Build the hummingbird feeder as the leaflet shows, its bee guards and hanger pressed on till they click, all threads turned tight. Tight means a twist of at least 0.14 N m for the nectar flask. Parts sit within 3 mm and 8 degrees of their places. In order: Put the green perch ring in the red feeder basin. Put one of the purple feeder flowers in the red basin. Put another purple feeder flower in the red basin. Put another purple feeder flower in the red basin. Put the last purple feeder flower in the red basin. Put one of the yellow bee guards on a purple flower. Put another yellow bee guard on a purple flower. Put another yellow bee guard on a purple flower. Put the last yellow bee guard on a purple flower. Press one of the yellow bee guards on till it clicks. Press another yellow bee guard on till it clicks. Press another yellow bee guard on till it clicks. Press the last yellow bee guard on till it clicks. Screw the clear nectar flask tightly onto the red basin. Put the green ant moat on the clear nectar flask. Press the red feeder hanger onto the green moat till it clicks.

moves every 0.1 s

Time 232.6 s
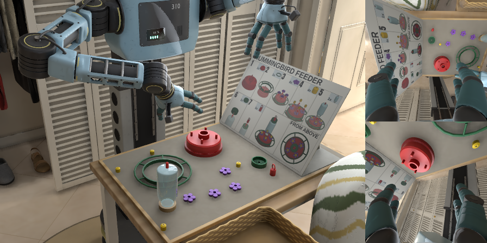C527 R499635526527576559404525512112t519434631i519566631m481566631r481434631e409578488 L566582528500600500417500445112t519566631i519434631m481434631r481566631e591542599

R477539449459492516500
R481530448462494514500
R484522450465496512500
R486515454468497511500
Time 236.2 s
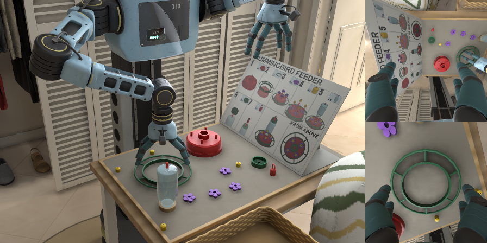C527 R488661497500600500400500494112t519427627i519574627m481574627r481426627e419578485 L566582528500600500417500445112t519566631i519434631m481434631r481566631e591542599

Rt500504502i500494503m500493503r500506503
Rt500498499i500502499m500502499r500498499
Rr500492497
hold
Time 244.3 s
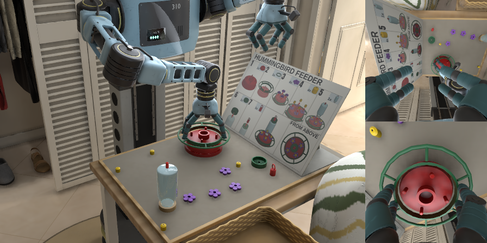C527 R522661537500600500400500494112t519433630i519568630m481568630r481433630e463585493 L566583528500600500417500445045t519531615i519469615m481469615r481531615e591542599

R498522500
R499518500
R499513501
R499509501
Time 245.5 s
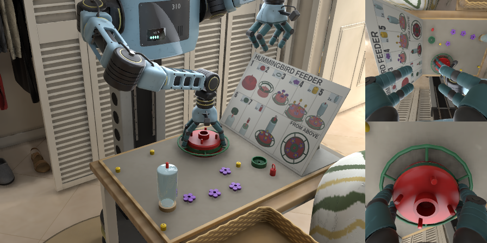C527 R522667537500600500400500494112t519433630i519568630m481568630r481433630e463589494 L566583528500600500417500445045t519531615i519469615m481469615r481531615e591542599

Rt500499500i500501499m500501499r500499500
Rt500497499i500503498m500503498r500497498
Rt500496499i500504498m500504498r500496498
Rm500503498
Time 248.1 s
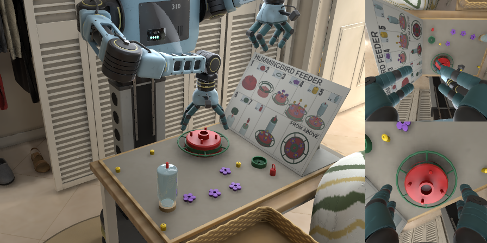C527 R522652537501600500400501494112t519429629i519571629m481571629r481429628e462582492 L566583528500600500417500445045t519531615i519469615m481469615r481531615e591542599

Rt500505503i500495503m500495503r500505503
Rt500504502
Ri500497501
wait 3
Rt500512500i500488500m500488500r500513500
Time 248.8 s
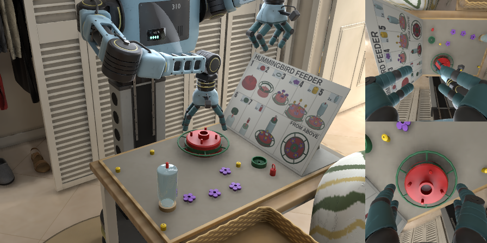C527 R522652537501600500400501494112t519433631i519566631m481566631r481433631e462582492 L566583528500600500417500445045t519531615i519469615m481469615r481531615e591542599

hold
Rt500510499i500488500m500489499r500512500
Rt500510499i500489499m500490499r500511499
Rt500511499i500489499m500489500r500512498
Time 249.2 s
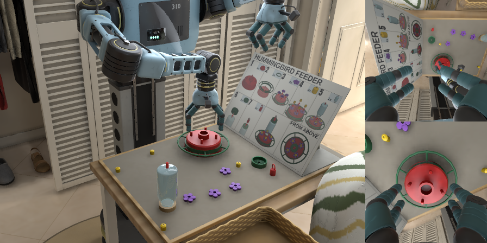C527 R522652537501600500400501494088t519448631i519552631m481553631r481448631e462582492 L566583528500600500417500445045t519531615i519469615m481469615r481531615e591542599

Rt500512493i500488493m500488495r500512493
Rt500514487i500486487m500488489r500515486
Rt500516483i500484483m500483482r500516483
Rt500513486i500487485m500486484r500513486
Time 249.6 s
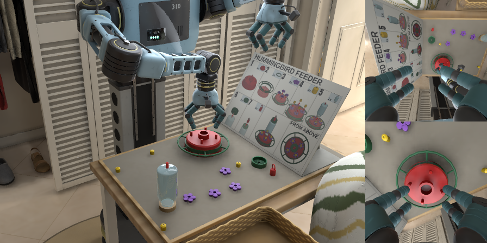C527 R522652537501600500400501494053t519466619i519535621m481537622r481466620e462582492 L566583528500600500417500445045t519531615i519469615m481469615r481531615e591542599

Rt500509490i500491489m500489488r500509490
Rt500503497i500496496m500493493r500503496
Rt500502498i500498497m500498497r500502497
Rt500501500i500499500m500501500r500500499
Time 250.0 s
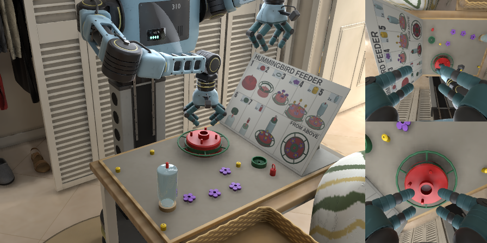C527 R522652537501600500400501494036t519474610i519527611m481526610r481474611e462582492 L566583528500600500417500445045t519531615i519469615m481469615r481531615e591542599

Rt500503498i500496498m500497499r500504498
Rt500501499i500498499m500498499r500501499
Rt500503498i500495497m500494497r500505497
R499497493500498500500t500499500i500500499m500500499r500500499
R501491481500493500500i500501500r500499501
R502489463500487500500r500498501
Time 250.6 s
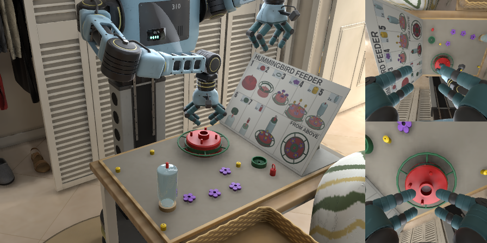C527 R522651536500600500400500493030t519477609i519523608m481523609r481477608e461581491 L566583528500600500417500445045t519531615i519469615m481469615r481531615e591542599

R503493446500483500500
R504501434500480500500
R505509428500478500500
R505515426500478500500
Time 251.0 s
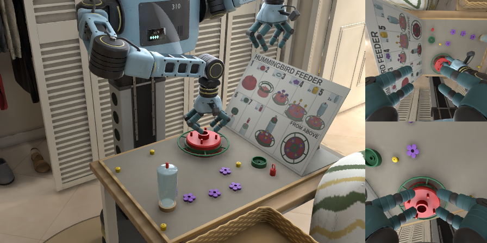C527 R523650516500600500404500472033t519475609i519524609m481524609r481476609e454578487 L566583528500600500417500445045t519531615i519469615m481469615r481531615e591542599

R505520427500477500500
R504525428499477500500
R504529429499477500500
R504532433499478499500
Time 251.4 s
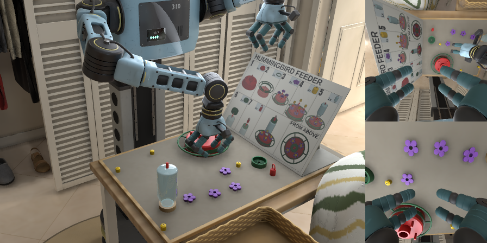C527 R524657493499600501414500449033t519475609i519524609m481524609r481475609e451580487 L566583528500600500417500445045t519531615i519469615m481469615r481531615e591542599

R503533440499480499500
R503530451499483499500
R501525464499487499500
R501518478499491499500
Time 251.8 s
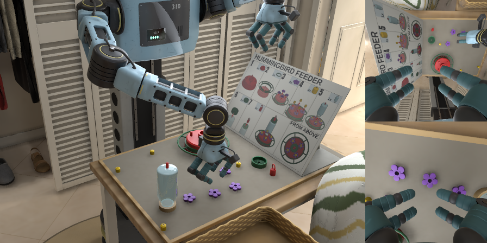C527 R524666476500600501425501434033t519475609i519524609m481524609r481475609e454585489 L566583528500600500417500445045t519531615i519469615m481469615r481531615e591542599

hold
R500505496
hold
hold
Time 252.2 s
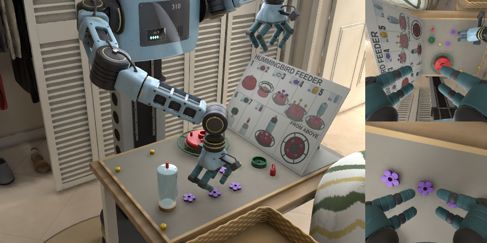C527 R524668473500600500428500430033t519475609i519524609m481524609r481475609e455586489 L566583528500600500417500445045t519531615i519469615m481469615r481531615e591542599

hold
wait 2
R500508501
R500515502499501500500
R500518502
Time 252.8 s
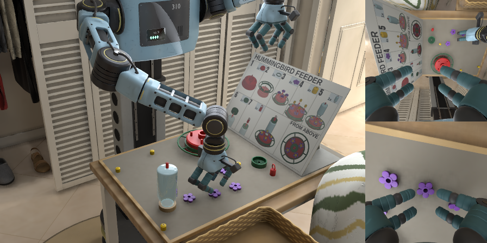C527 R524671474500600500428500431033t519475609i519524609m481524609r481475609e455587490 L566583528500600500417500445045t519531615i519469615m481469615r481531615e591542599

R500516501
R500512501
R499509501500500500500
hold
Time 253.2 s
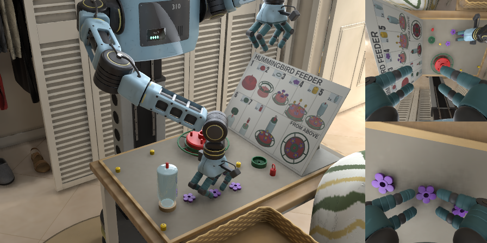C527 R525675474500600500428500431033t519475609i519524609m481524609r481475609e457589491 L566583528500600500417500445045t519531615i519469615m481469615r481531615e591542599

hold
hold
hold
Rt500512500i500488500m500488500r500512500
hold
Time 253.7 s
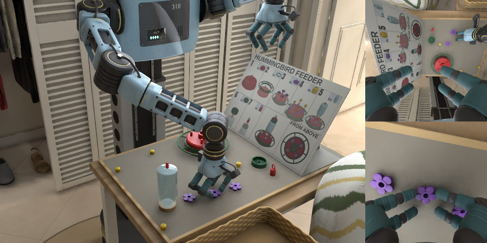C527 R524675474500600500428500431022t519481609i519520609m481520609r481480609e457590491 L566583528500600500417500445045t519531615i519469615m481469615r481531615e591542599

Rt500511500i500489500m500489500r500512500
Rt500501498i500497497m500498498r500502498
hold
Rt500505497i500492496m500496497r500504497
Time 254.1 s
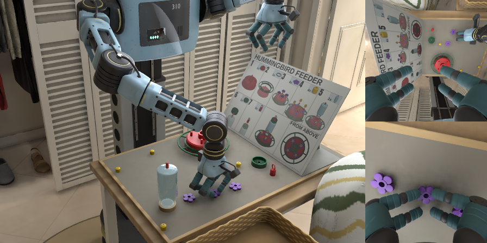C527 R524675474500600500428500431016t519484608i519516608m481514608r481486608e457590491 L566583528500600500417500445045t519531615i519469615m481469615r481531615e591542599

Rm500494498
Rt500506498i500492497m500494498r500506498
Rt500506497i500491495
Rt500507497i500490495m500498499r500503499
Rt500507496i500489494m500498499r500502499
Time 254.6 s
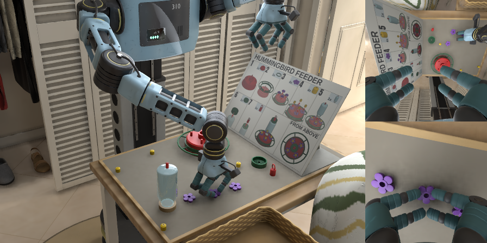C527 R525675474500600500428500431015t519485609i519516609m481508605r481492606e457590491 L566583528500600500417500445045t519531615i519469615m481469615r481531615e591542599

R499497500m500498499r500502499
R499488500t500508495i500488493m500498498r500502498
R498477506
R495467516500499500500t500509495i500486491m500497498r500503498
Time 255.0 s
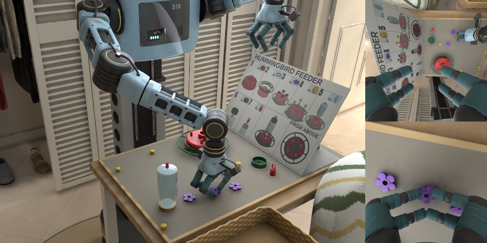C527 R525672474500600500428500431015t519485609i519517610m481507604r481493605e455588490 L566583528500600500417500445045t519531615i519469615m481469615r481531615e591542599

R491463531500498500500e483474487
R487463544500497500500t500509494i500485490m500497498r500503498
R484467554500496500500i500484489m500496498r500504498
R482472561501496501500
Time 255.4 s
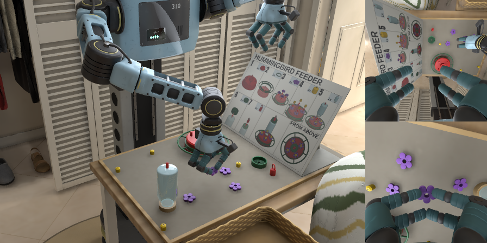C527 R522660485501600499430500429015t519485609i519517611m481506604r481494604e449581487 L566583528500600500417500445045t519531615i519469615m481469615r481531615e591542599

R481477564501496501500t500510493i500483488m500496497r500504497
R481481567501496501500
R480485568
R480490569501496501500
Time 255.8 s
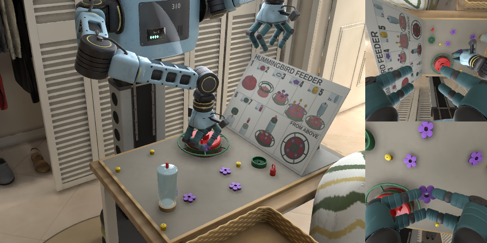C527 R517653506500600499433500426015t519485609i519517611m481506604r481494604e447577485 L566583528500600500417500445045t519531615i519469615m481469615r481531615e591542599

R480497569501496501500t500509494i500484489m500497498r500503498
R480503569501496500500e516502505
R481510565501497500500
R483515558501497500500
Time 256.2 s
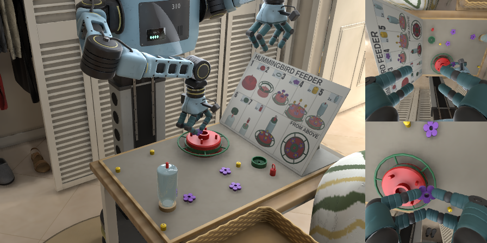C527 R512653527500600499436500424015t519485609i519517611m481506604r481494605e451578487 L566583528500600500417500445045t519531615i519469615m481469615r481531615e591542599

R486517547
R490516534501498500500
R493512522
R496508512500499500500
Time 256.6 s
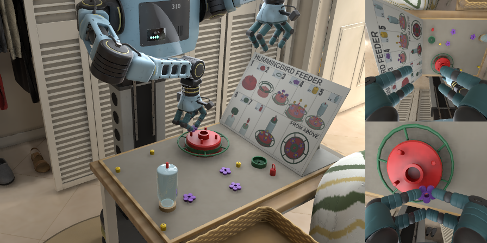C527 R509657539500600500437500422015t519485609i519517611m481506604r481494605e456582489 L566583528500600500417500445045t519531615i519469615m481469615r481531615e591542599

hold
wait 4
R499501500
hold
hold
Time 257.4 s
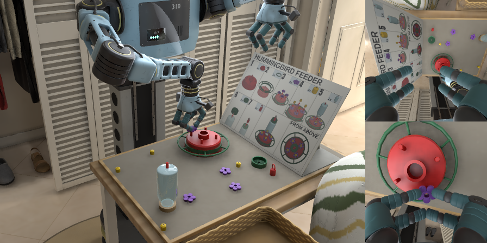C527 R509658541500600500438500422015t519485609i519517611m481506604r481494605e457583490 L566583528500600500417500445045t519531615i519469615m481469615r481531615e591542599

R499502500499500502500
R499504500498500504500
R499505501498500504500
R500507501
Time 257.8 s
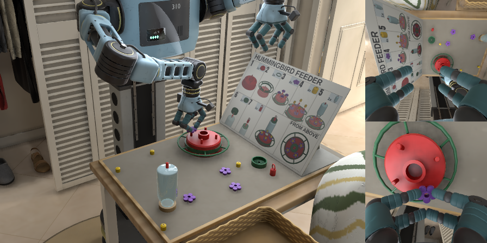C527 R509659541497600498438496422015t519485609i519517611m481506604r481494605e459583490 L566583528500600500417500445045t519531615i519469615m481469615r481531615e591542599

R499508501t500508495i500484488
R499509500
R499510500
R499511500
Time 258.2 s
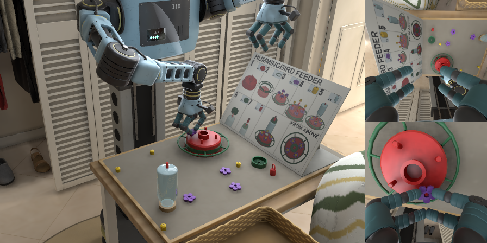C527 R509662541496600498438496422015t519485609i519517611m481506604r481494605e459584491 L566583528500600500417500445045t519531615i519469615m481469615r481531615e591542599

R499510500
R499508501
R499506501
hold
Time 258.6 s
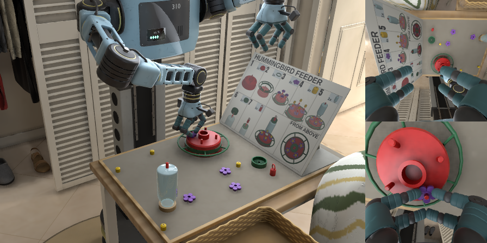C527 R509664541496600498438496422015t519485609i519516611m481506604r481494605e460586491 L566583528500600500417500445045t519531615i519469615m481469615r481531615e591542599

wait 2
Rt500504498i500491494m500499499r500501499
Rt500501500i500500501m500501500r500501500
Rt500498500i500502500m500502500r500498500
Rt500495500i500505500m500504500r500496500
Rt500489500i500511499m500513501r500486501
Ri500511499m500514503r500485503
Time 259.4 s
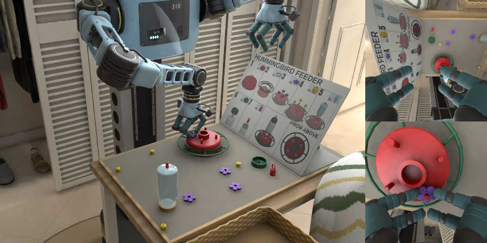C527 R509664541496600498438496422025t519480610i519521611m481511605r481489605e460586491 L566583528500600500417500445045t519531615i519469615m481469615r481531615e591542599

Rt500495500i500505499m500512504
Ri500500499m500507503r500493503
Rt500501500m500504502r500496502
hold
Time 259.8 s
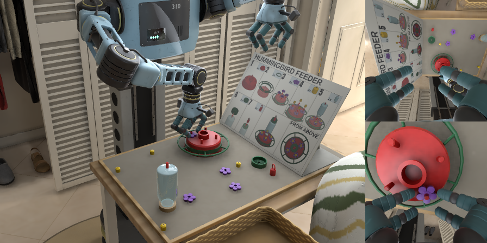C527 R509664541496600498438496422033t519476610i519525609m481523609r481476609e460586491 L566583528500600500417500445045t519531615i519469615m481469615r481531615e591542599

Ri500499500
hold
Rm500501500
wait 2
R499489500
R499478498500499500500
R500474488500496500500
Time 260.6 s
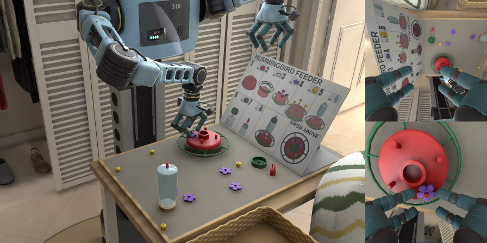C527 R509663541496600498438496422032t519476610i519524609m481524609r481476609e459584491 L566583528500600500417500445045t519531615i519469615m481469615r481531615e591542599

R501478475500492500500
R502489457501488500500
R503498443501485499500
R504506433501483499500
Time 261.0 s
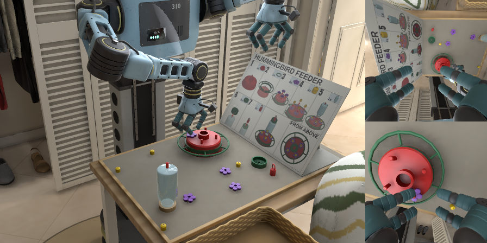C527 R509656532496600498445496417032t519476610i519524609m481524609r481476609e453579487 L566583528500600500417500445045t519531615i519469615m481469615r481531615e591542599

R504510429501482498500
R503513428501482498500
R503514428501482498500
R503515428501482498500
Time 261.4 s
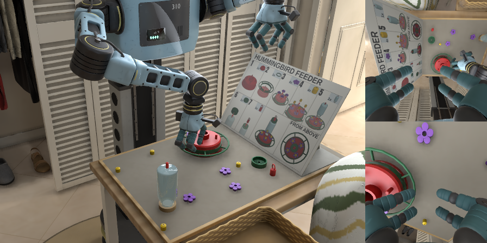C527 R510660507498600500464499407032t519476610i519524609m481524609r481476609e443578485 L566583528500600500417500445045t519531615i519469615m481469615r481531615e591542599

R504516428500481498500
R504516429500481499500
R503516430499481499500
R503514435499483499500
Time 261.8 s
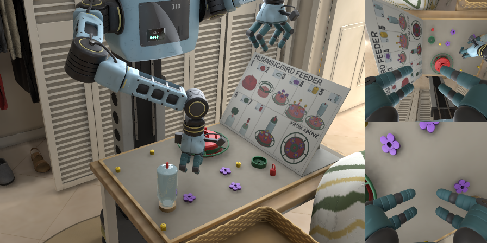C527 R511665485499600501484501401032t519476610i519524609m481524609r481476609e441580485 L566583528500600500417500445045t519531615i519469615m481469615r481531615e591542599

R503512441499485499500
R502508454499488500500
R502505467499491500500
R501503481
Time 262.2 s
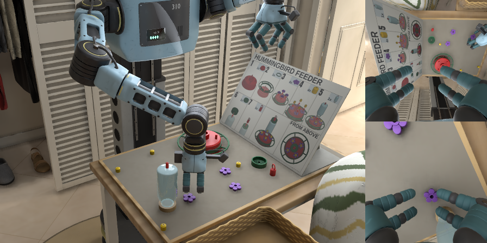C527 R511668468499600501498501400032t519476610i519524609m481524609r481476609e444582485 L566583528500600500417500445045t519531615i519469615m481469615r481531615e591542599

hold
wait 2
R500501501
hold
hold
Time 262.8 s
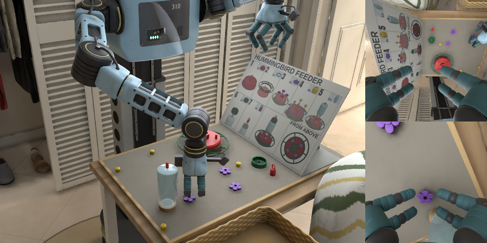C527 R511668466499600500500500400032t519476610i519524609m481524609r481476609e444582486 L566583528500600500417500445045t519531615i519469615m481469615r481531615e591542599

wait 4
R500500501
hold
hold
R499508502500499499500
R499515502
R499519502
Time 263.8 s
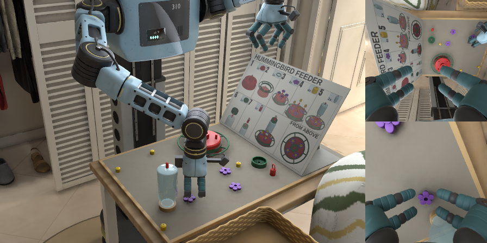C527 R511669466500600500501500400032t519476610i519524609m481524609r481476609e445583486 L566583528500600500417500445045t519531615i519469615m481469615r481531615e591542599

R499517501500499500500
R499513501
R500509501
hold
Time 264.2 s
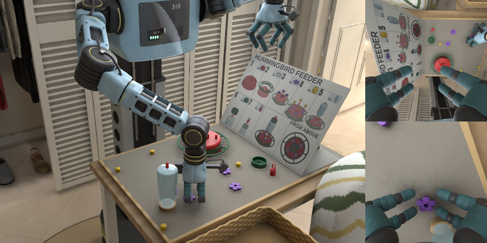C527 R511674466500600500502500400032t519476610i519524609m481524609r481476609e446586487 L566583528500600500417500445045t519531615i519469615m481469615r481531615e591542599

hold
hold
hold
Rt500504500i500495500m500495500r500505500
hold
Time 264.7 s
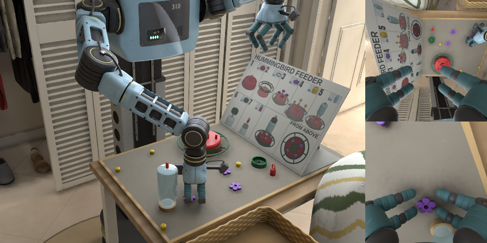C527 R511675466500600500502500400028t519478610i519522609m481523609r481478609e446586487 L566583528500600500417500445045t519531615i519469615m481469615r481531615e591542599

R499501500t500506500i500495500m500495500r500505500
Rt500506500i500495500m500495500r500505500
Rt500506500i500495500m500495500r500505500
Rt500506500i500495500m500495500r500505500
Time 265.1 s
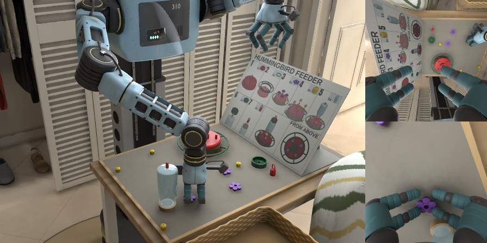C527 R511675466500600500502500400015t519485610i519516609m481517609r481483609e446586487 L566583528500600500417500445045t519531615i519469615m481469615r481531615e591542599

Rt500506500i500495500m500500499r500500499
Rt500506500i500495500m500500499r500500499
Rt500506500i500495500
Rt500506499i500495500
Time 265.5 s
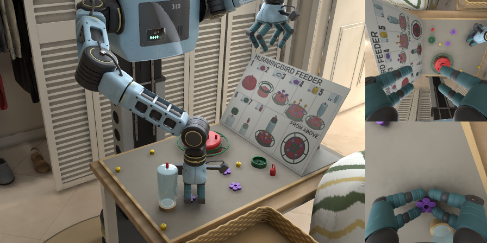C527 R511675466500600500502500400004t519491610i519512609m481518609r481483609e446586487 L566583528500600500417500445045t519531615i519469615m481469615r481531615e591542599

Rt500505499i500495499
Ri500495500
Rt500500499i500499499m500499500r500501500
Rt500501499i500498498m500498499r500502499
Rm500497499r500503499
Rt500502499
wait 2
R499494501
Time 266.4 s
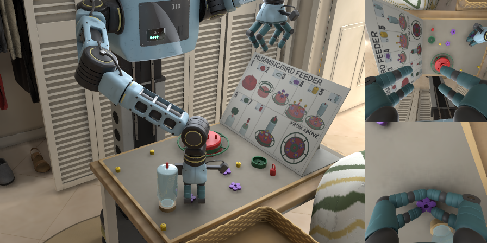C527 R511675466500600500502500400000t519495609i519508609m481516608r481484608e446586487 L566583528500600500417500445045t519531615i519469615m481469615r481531615e591542599

R499488501
R500485501
R500487501
hold
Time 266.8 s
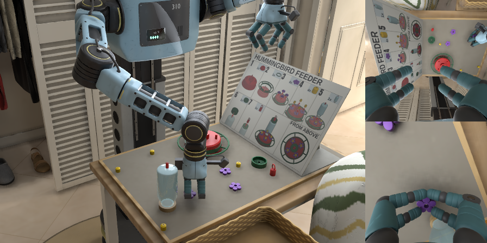C527 R511670466500600500502500400000t519495609i519508609m481516608r481484609e445584486 L566583528500600500417500445045t519531615i519469615m481469615r481531615e591542599

hold
R499499500
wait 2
Rt500501499
R500500502500501500500
